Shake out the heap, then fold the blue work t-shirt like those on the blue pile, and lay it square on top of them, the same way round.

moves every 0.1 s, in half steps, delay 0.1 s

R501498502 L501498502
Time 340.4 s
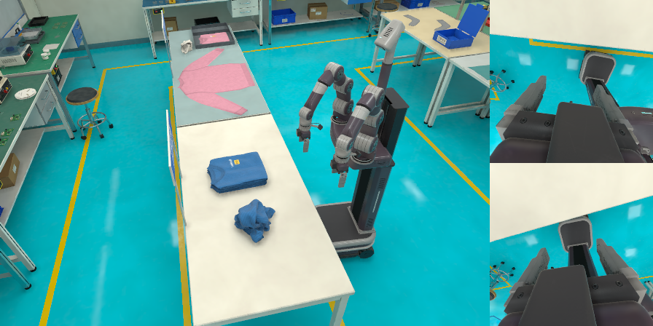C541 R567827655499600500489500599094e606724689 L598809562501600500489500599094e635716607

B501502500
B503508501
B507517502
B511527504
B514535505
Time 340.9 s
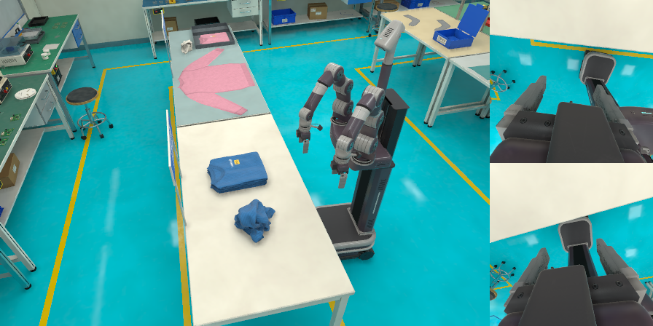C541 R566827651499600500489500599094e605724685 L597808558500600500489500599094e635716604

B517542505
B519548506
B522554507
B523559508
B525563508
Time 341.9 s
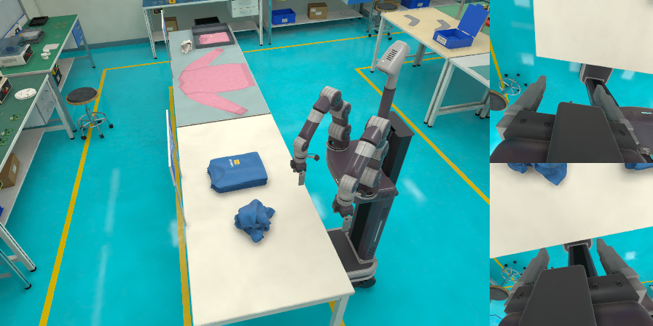C541 R551827583499600500483500599094e589724623 L587809491501600501483499599094e623716543

B523559507
B521554507
B519548506
B517541506
B514534505
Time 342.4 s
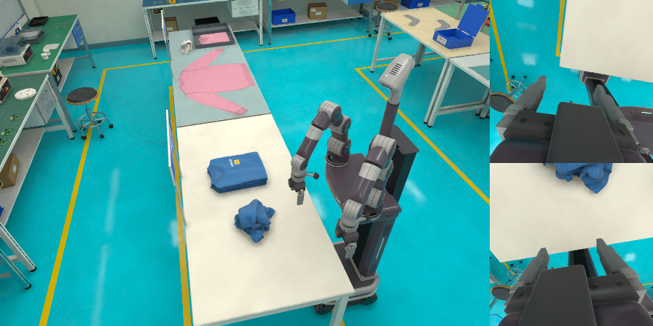C541 R545827550499600500481500598094e582724590 L584809459501600501481499598094e618716511

B511526503
B507517502
B503508501
hold
hold
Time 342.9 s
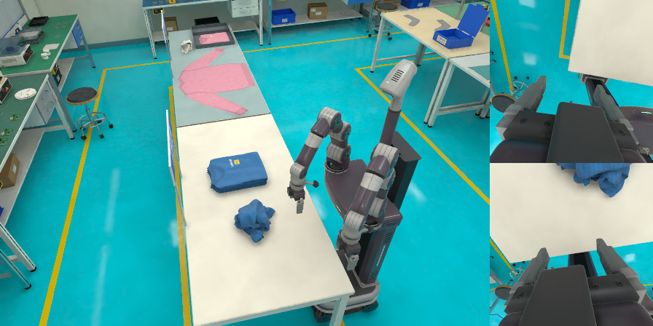C541 R543827539499600500480500598094e580724576 L582809448501600501480499598094e616716498

hold
hold
R481500501499498502500
R458500509498498506500
R436502516498496508500
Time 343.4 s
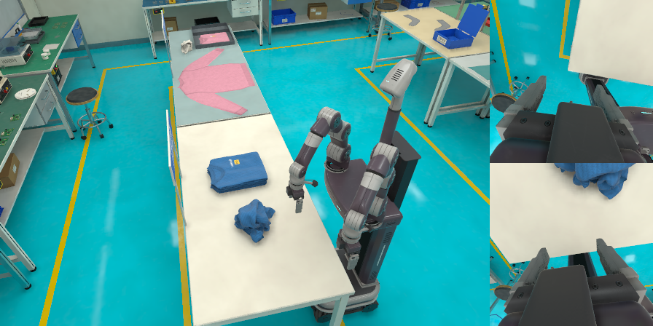C541 R540828540498600500479500598094e579725576 L583809448500600501480499598094e616716498

R422502518497496510500
R417502517497494512500
R417504517497494512500
R417504515497494512500
R419504515497496512500
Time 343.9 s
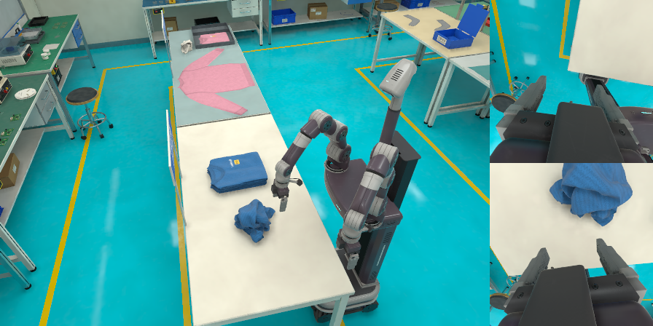C541 R520829543490599497475501597094e570728576 L583809449500600501480500598094e616716498

R423508516499496512500
R425516517499496512500
R429528516497498512500
R434540515497500512500
R436548514497500510500
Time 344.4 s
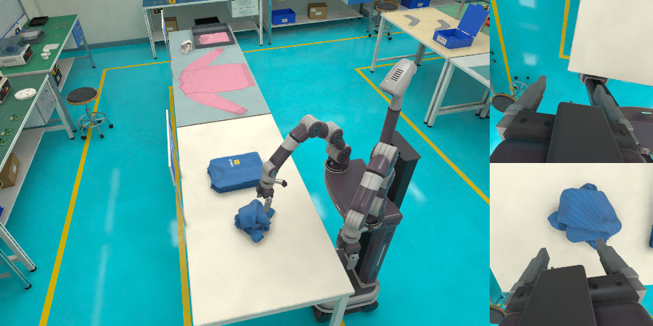C541 R499834547482598494472500596094e560735577 L582809449500600501480500598094e616716498

R441552513497500510500
R451548512497500510500
R464536509
R482518505499500504500
R495506503
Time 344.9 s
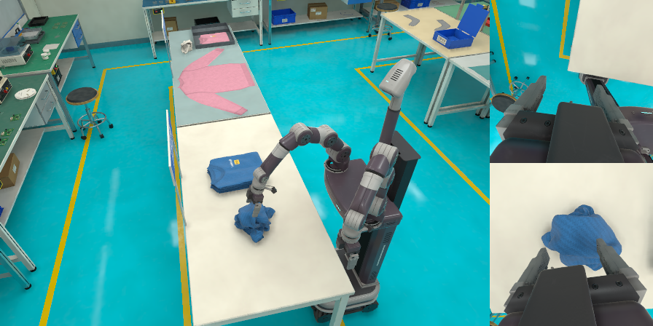C541 R486845549476597493472500596094e549745576 L582809449501600501480500598094e616716498

hold
hold
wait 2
R501496502
hold
R503496503
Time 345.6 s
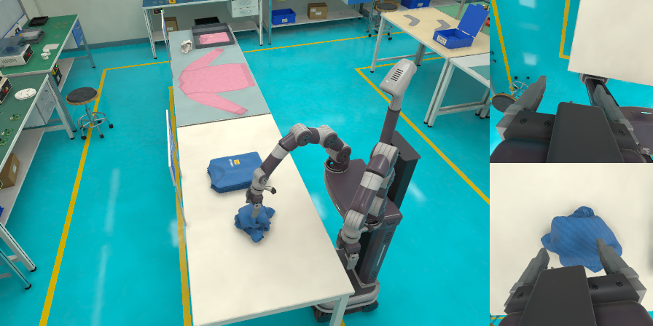C541 R486846549475597493472500596094e548746576 L582809449501600501480500598094e616716498

hold
R501498502
hold
R499504502
R498514501
R494528500
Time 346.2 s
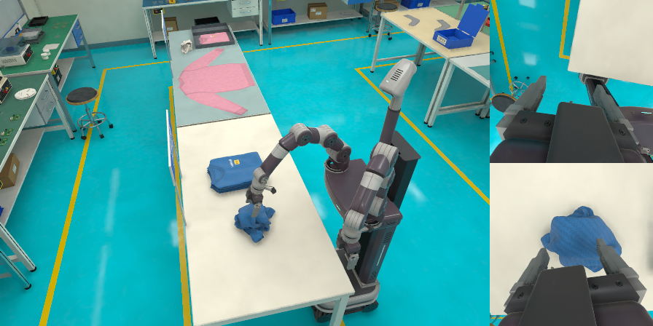C541 R486846549475597493472500596094e548746576 L583809449501600501480500598094e616716498

R492538500
R490544499 L501498502
R487546501
R489542501
R492532500
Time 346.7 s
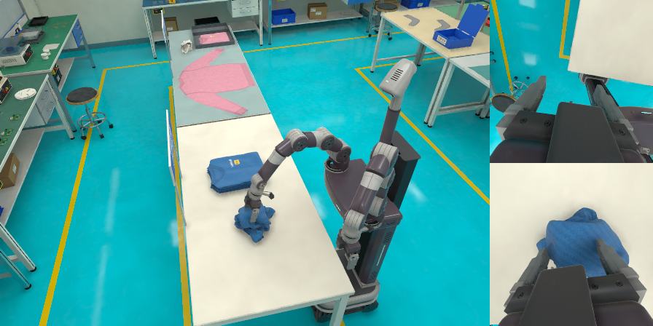C541 R483856549476597493472500596094e544754574 L582809449501600501480500598094e616716498

R496520499
hold
R501500502
hold
hold
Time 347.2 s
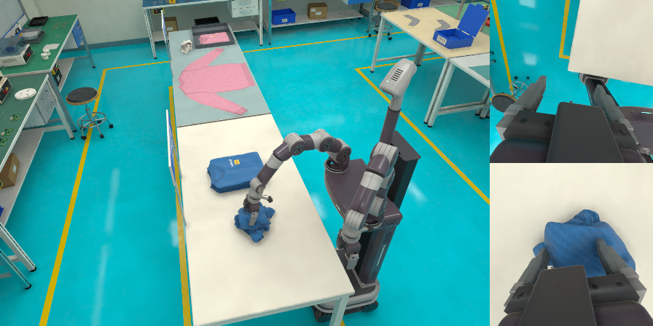C541 R481861549475597493472500596094e542758573 L583809449501600501480500598094e616716498

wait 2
R502498501500500500490
R502498501500500500490
R501498502500500500490
R501498502500500500490
R501498502500500500495
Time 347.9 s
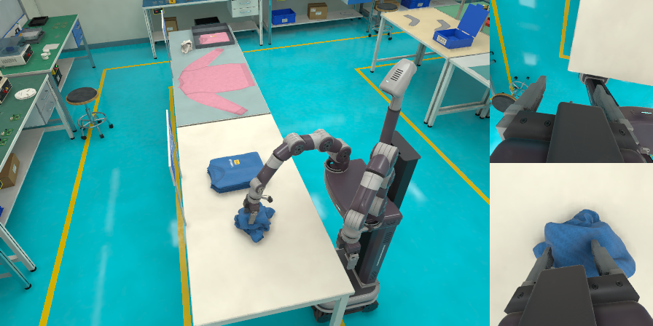C541 R481861549476597493472500596074e542758573 L583809449501600501480500598094e616716498

hold
hold
hold
R502500501499500502490
R502500501499500502490
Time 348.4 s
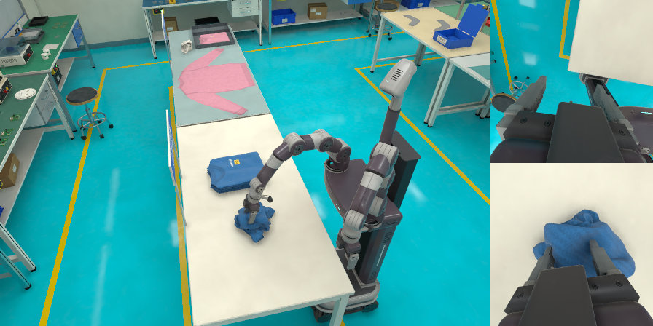C541 R481861549475597493472500596059e541758573 L583809449501600501480500598094e616716498

R501498502500500500490
R501498502500500500490
R501498502500500500497
hold
hold
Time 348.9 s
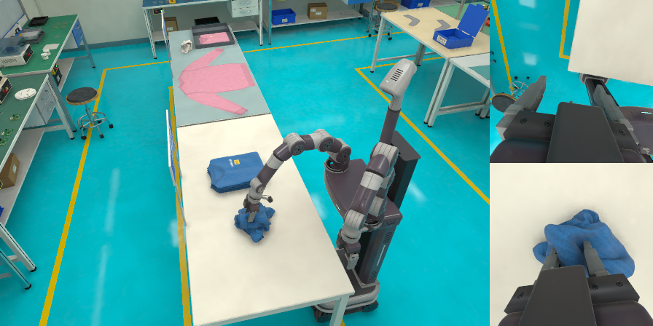C541 R482861549475597493472500596046e542758573 L582809449501600501480500598094e616716498

hold
R502498501500500500490
R502498501500500500490
R501500502500500500490
R501500502500500500490
R501498502500500500495
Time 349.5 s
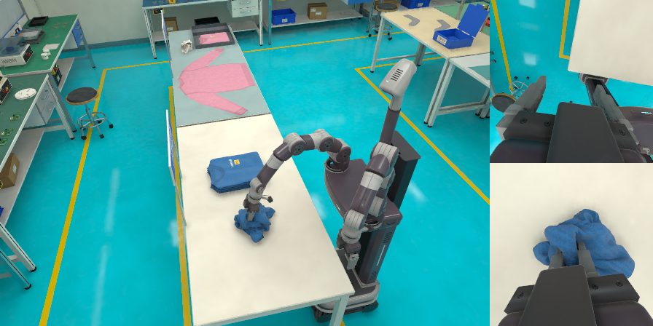C541 R482861549475597493472500596027e542758573 L583809449501600501480500598094e616716498

hold
hold
hold
R502498501498500499490
R502498501498500499490
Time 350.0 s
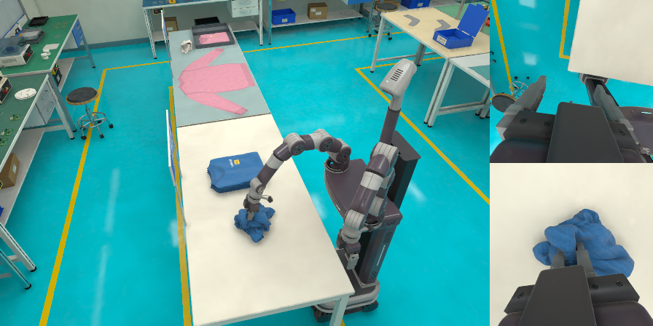C541 R482861549475597493472499596022e542758573 L583809449501600501480500598094e616716498

R501498502500500500493
R501500502500500500493
R501500502499500502494
R501498502499500502494
R502498501500500500494
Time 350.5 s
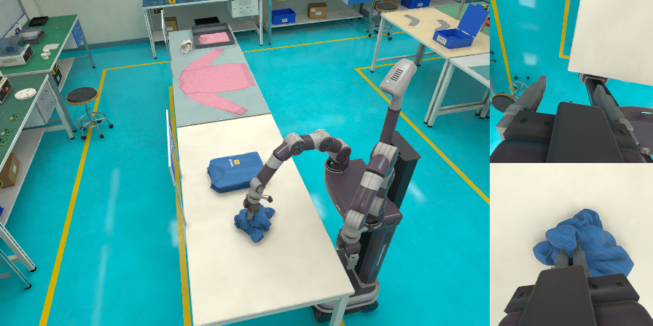C541 R482861549475597493472500596011e542758573 L582809449501600501480500598094e616716498

hold
hold
hold
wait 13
R502474499499500504500
R501446496498498508500
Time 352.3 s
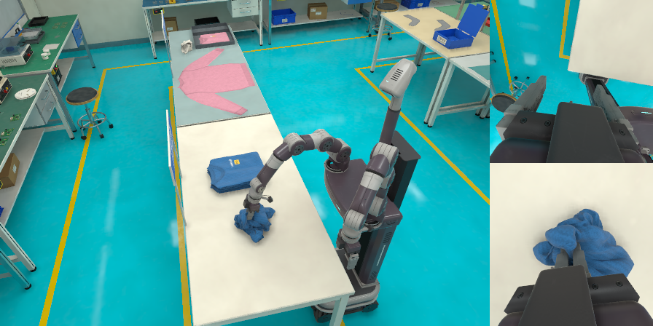C541 R482861549475597493472500596011e542758573 L583809449501600501480500598094e616716498

R502418492497496510500
R505400489495494511500
R507392489495494511500
R505390489495496511500
R505390489496496514500
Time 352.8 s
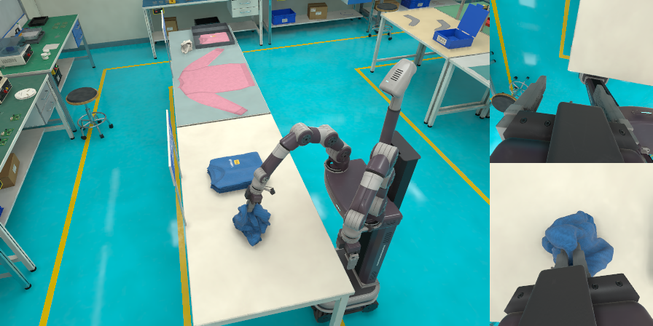C541 R483840546467594489468500595011e551744576 L583809449501600501480500598094e616716498

R506390487496494514500
R508392488494494513500
R507390489494494515500
R507390489493496517500
R508390488490498520500
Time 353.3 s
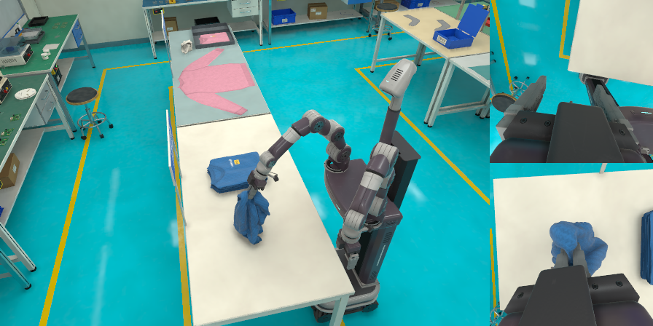C541 R484812543456588483464500593011e564730581 L582809449501600501480500598094e616716498

R509390488490498522500
R509388488489496524500
R509390488489496524500
R511390489489498524500
R511388489490498522500
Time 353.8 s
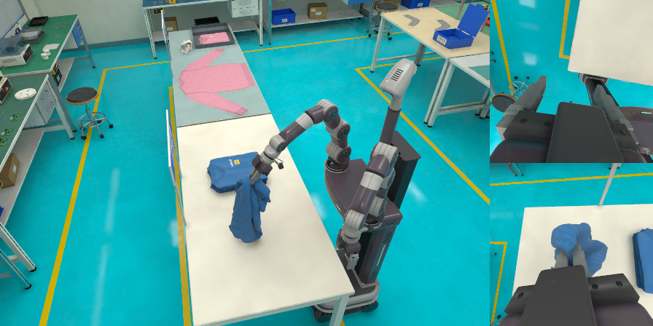C541 R486783539440575474462501592011e579721587 L583809449501600501480500598094e616716498

R511388489490498522500
R511390489489498524500
R514388487489496524500
R513388489489496524500
R513388489489498524500
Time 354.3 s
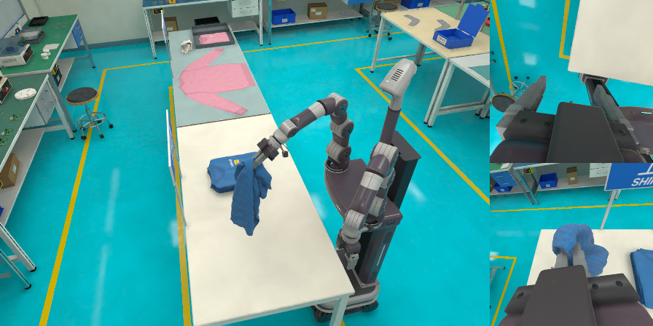C541 R489754536426559467460501592011e590716592 L583809449501600501480500598094e616716498

R516388488489498524500
R515390490489496524500
R515388490489496524500
R515388490489498524500
R515388490489498524500
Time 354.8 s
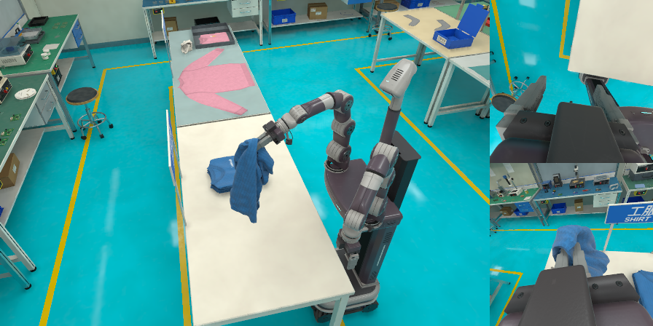C541 R493725533416538461458500591011e596714595 L583809449501600501480500598094e616716498

R518390488489496524500
R515406492490496522500
R512430495491498516500
R506460500
hold
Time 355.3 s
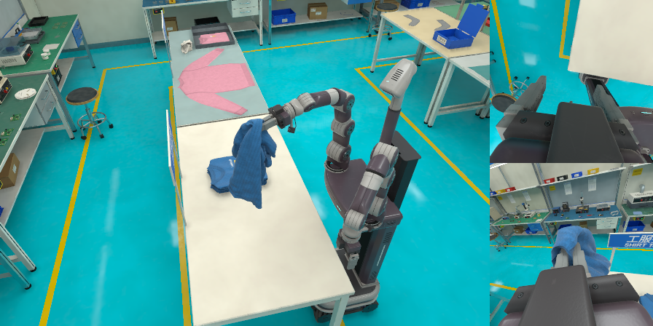C541 R497700530412519457456500590011e597714595 L583809449501600501480500598094e616716498

R501498502499500502500
R501500502
hold
hold
hold
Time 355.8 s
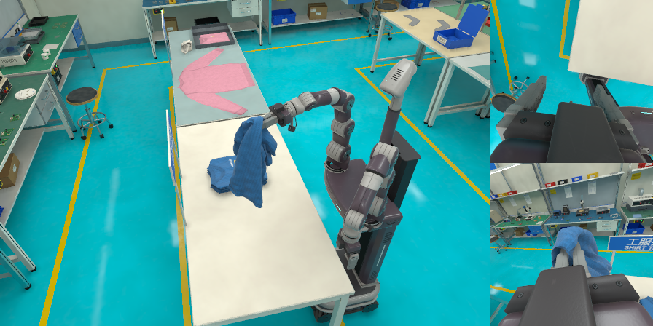C541 R497698530411518457456500590011e597714595 L583809449501600501480500598094e616716498

hold
hold
hold
hold
hold
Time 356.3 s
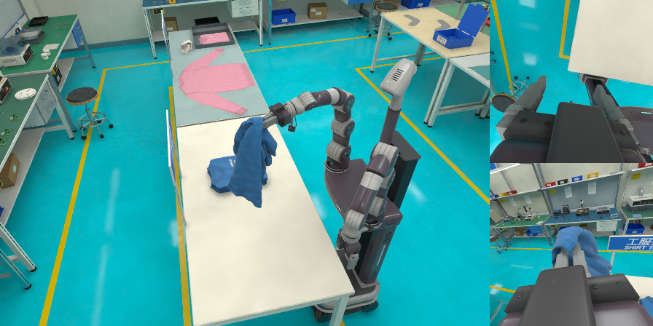C541 R497698530411518457456500590011e597714595 L583809449501600501480500598094e616716498

hold
hold
hold
hold
hold
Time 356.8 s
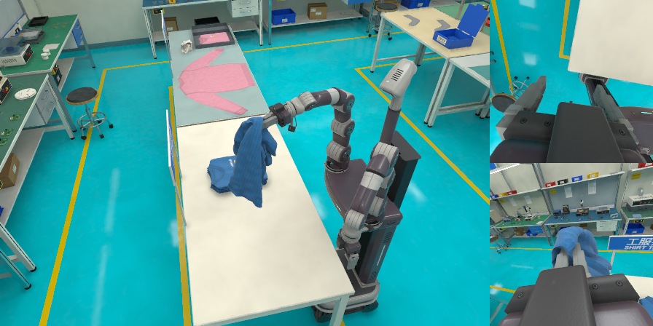C541 R497698530411518457456500590011e597714595 L583809449501600501480500598094e616716498

hold
hold
R501534502
R501572502
R501590504
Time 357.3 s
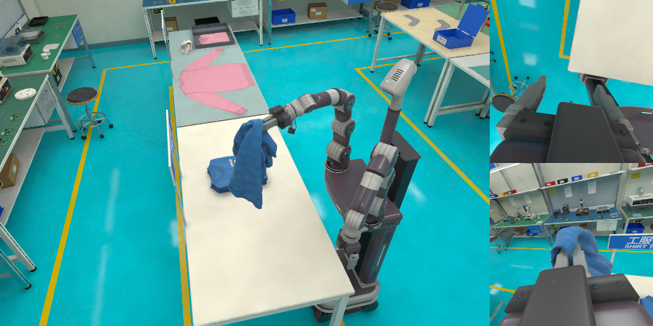C541 R497703530411518457456500590011e598714596 L583809449501600501480499598094e616716498

R503590505
R503592503
R504592501e505516504
R504586501e502516501 Le501500502
R501518502
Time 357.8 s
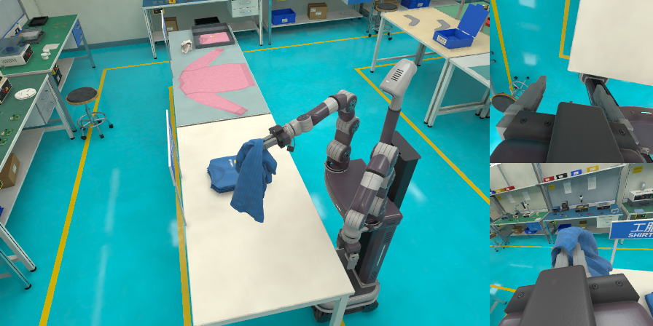C541 R497728530412517457456500590011e601717599 L583809449501600501480500598094e616716498

R499432502
R499384502
R500374500
R502370501
R504416501
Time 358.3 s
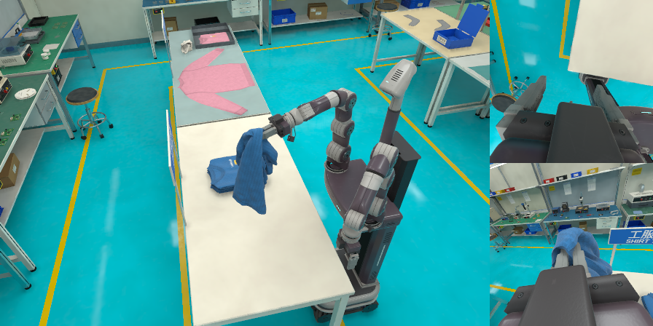C541 R496708530412518457456500590011e600714598 L583809449501600501480500598094e616716498

R503508503
R501580504
R502608507
R503612505
R504614501
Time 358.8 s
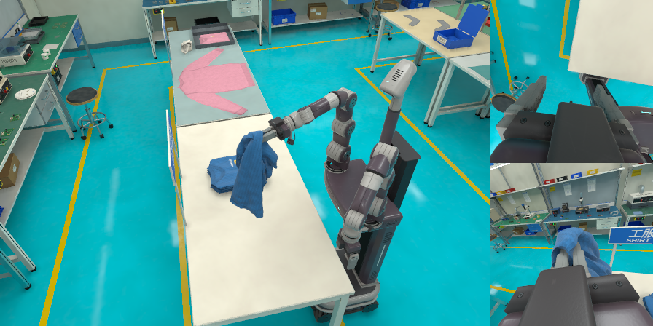C541 R496718530411517457456500590011e601714598 L583809449501600501480499598094e616716498

R504564499
R504472501
R501406502
R499386502
R500380500
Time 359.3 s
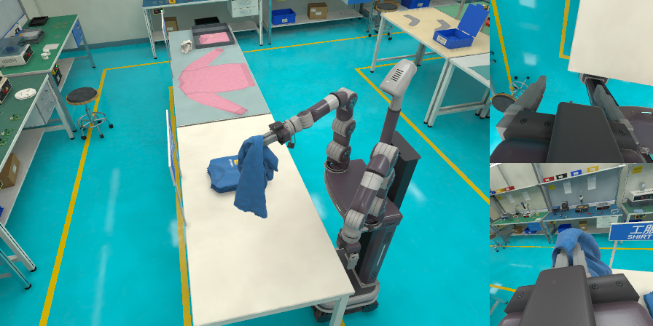C541 R497718530412518457456500590011e601714599 L583809449501600501480500598094e616716498

R502384501
R502448501
R501536502
R501594504
R503608505
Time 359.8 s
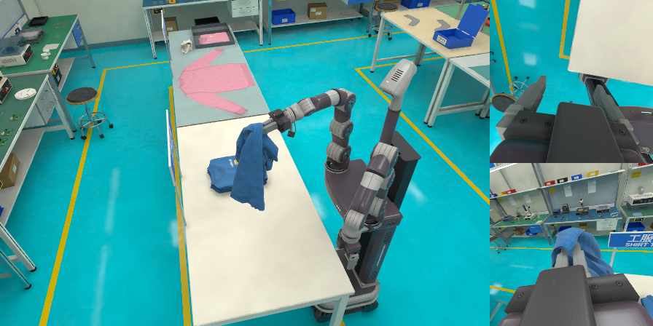C541 R496708530411517457456500590011e599714597 L583809449501600501480499598094e616716498

R503610503
R503608503
R504554501
R504466501
R501406502
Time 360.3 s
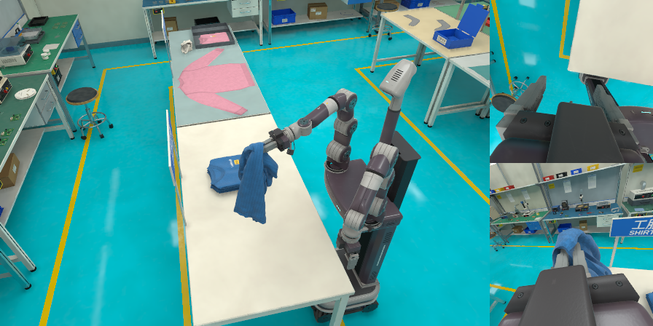C541 R497729530412517457456500590011e601715599 L583809449501600501480500598094e616716498

R500390500
R500386500
R502386501
R503436503
R501524502
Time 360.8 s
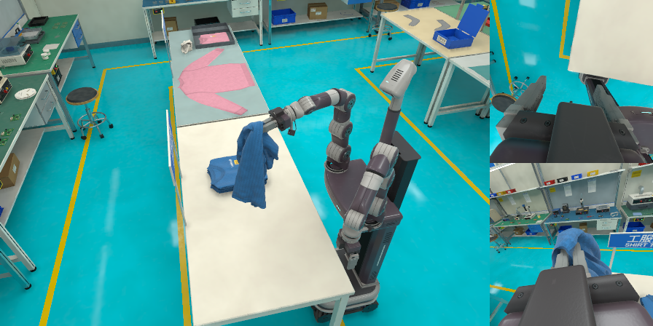C541 R497701530412518457456500590011e598714596 L583809449501600501480500598094e616716498

R501588504
R503608505
R503610503
R504612501
R504564501
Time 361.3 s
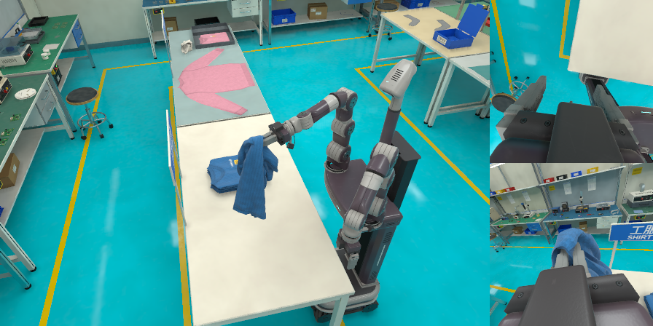C541 R497725530411517457456500590011e601714599 L583809449501600501480500598094e616716498

R502474501
R499406502
R499384502
R502382501
R502384501
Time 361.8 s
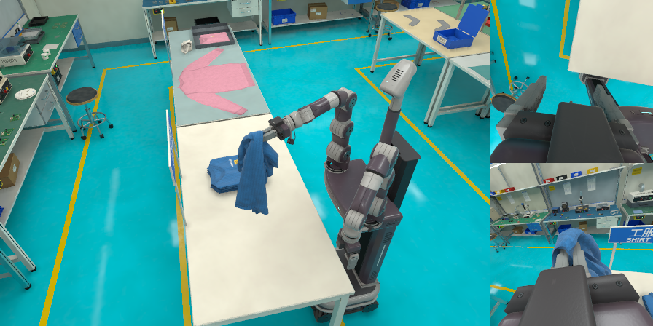C541 R496712530412518457456500590011e600714598 L583809449501600501480500598094e616716498

R504414501499498502500
R502460501
R501490502
hold
hold
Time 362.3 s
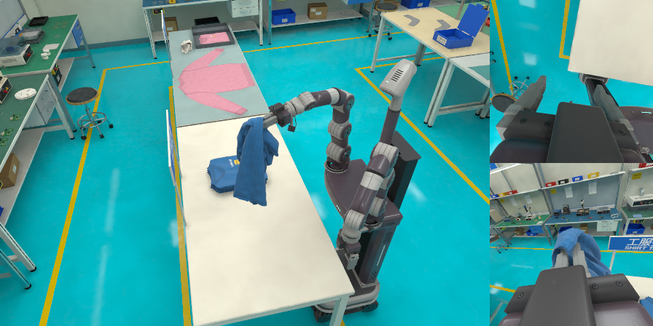C541 R497698530412518457456500590011e597714595 L583809449501600501480500598094e616716498

hold
hold
hold
hold
hold
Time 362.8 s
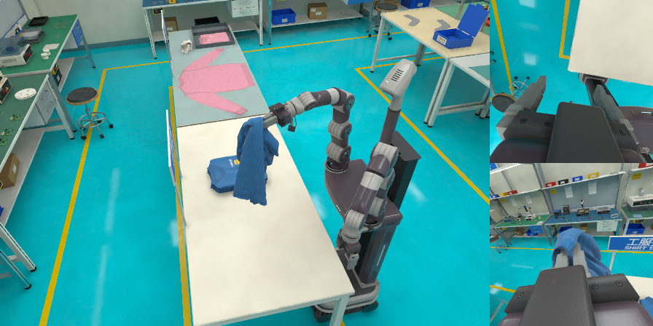C541 R497698530412518457456500590011e597714595 L583809449501600501480500598094e616716498

hold
hold
hold
hold
hold
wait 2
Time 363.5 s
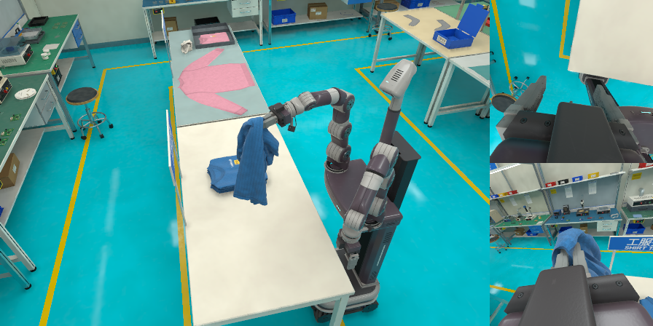C541 R497698530412518457456500590011e597714595 L583809449501600501480500598094e616716498

hold
hold
R496512501 L485500519499500504500
R489528501501500498500 L465504538498500506500
R482544499501500496500 L445508556497498510500
R478552498502500494500 L432510568499498512500
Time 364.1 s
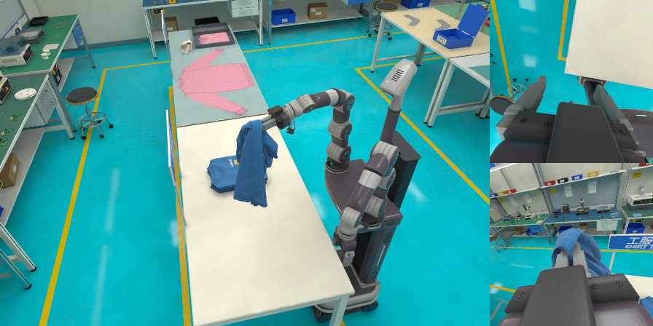C541 R495702530412519457456500590011e597714595 L578810454498600500480500598094e616716499

R476558496502498492500 L428510574498500514500
R476558496502498492500 L428512574498500516500
R476556496504500495500 L431512570498498516500
R478554496504500495500 L435512569500498515500
R481556495502500494500 L438512568500498515500e482496505
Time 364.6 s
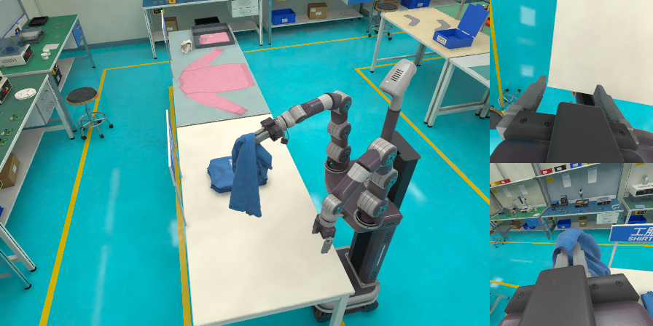C541 R488718528413525457456500590011e593715593 L559813472486599496478501598094e615716504

R481554495502500494500 L440512567498498516500
R481554495504500495500 L445512564498500516500
R480552497504500495500 L450516561499502518500
R482550497502500494500 L459516553499506525500
R486548496502498494500 L466518547500508531500
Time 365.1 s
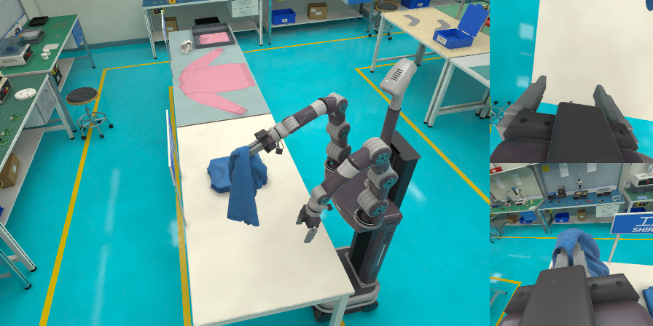C541 R482733526415531458456500590011e588715590 L544817487473596494478500598094e611716505

R489546495504498495500 L469516545499510535500
R489546495503500497500 L471514544499512535500
R486546496501500496500 L477512537498510531500
R488542497502500494500 L488506520497504518500
R496524499 L498500508498502508500
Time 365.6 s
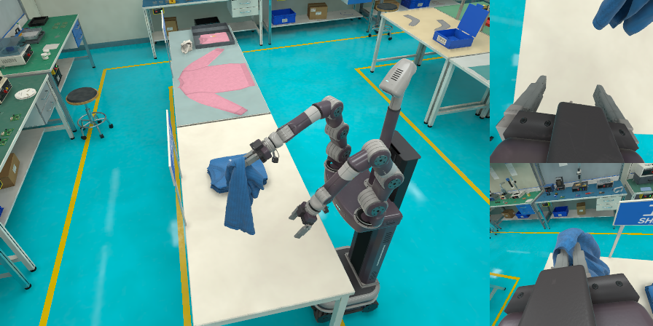C541 R477746525417536459456500590011e583717587 L536822497448585495487498599094e612720507

hold
hold
hold
hold
hold
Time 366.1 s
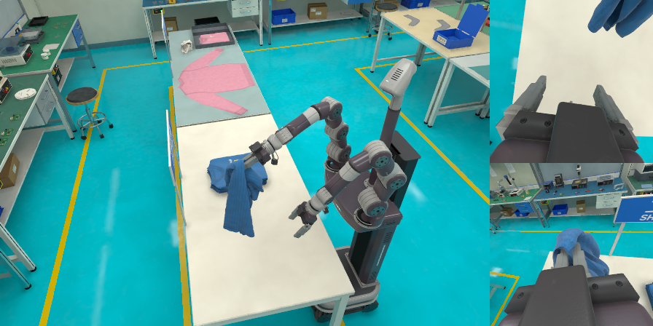C541 R477748524417538459456500590011e582718586 L536822498446584495487498599094e614722508

R502496501 L503496503
L505496504
R504496501
hold
hold
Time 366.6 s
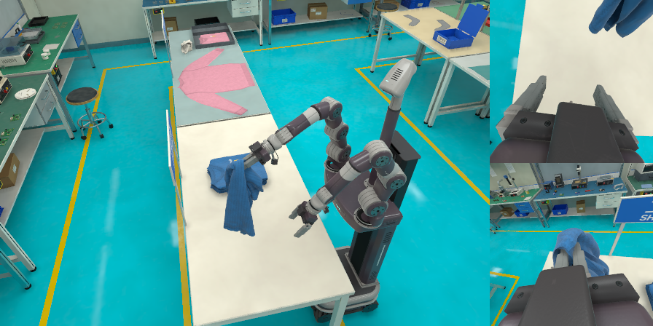C541 R477748524417538459456500590011e582718586 L536822498446584495487498599094e614722508

hold
hold
L502498501
hold
hold
